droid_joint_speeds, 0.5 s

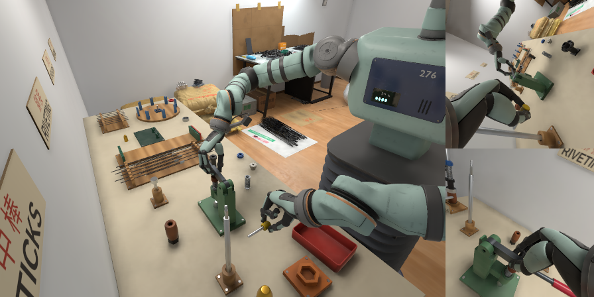R joints 35 66 -32 112 71 -67 77, 519 -256 161, 3 34 -94, 100 -8 0, 8, tips 13 28 104, 18 49 105, 3 48 105. L joints 82 41 -83 86 120 -31 -48, 535 -26 162, 28 -22 -93, 9 97 -21, 4, tips 13 -29 104, 13 -52 105, 5 -38 52. Torso joints 254. Camera 806 206 578, -48 -70 -53, -81 58 -4

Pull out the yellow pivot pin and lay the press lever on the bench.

[-0.07, 0.23, 0.14, 0.07, 0.29, 0.10, -0.21, 1.00, 0.002, 0.008, -0.003, 0.000, -0.003, -0.001, 0.000, 0.000, 0.000, 0.00, 0.00, 0.00, 0.00, 0.00, 0.00, 0.00, 1.00, 0.000, 0.000, 0.000, 0.000, 0.000, 0.000, 0.000, 0.000, 0.000, 0.000]
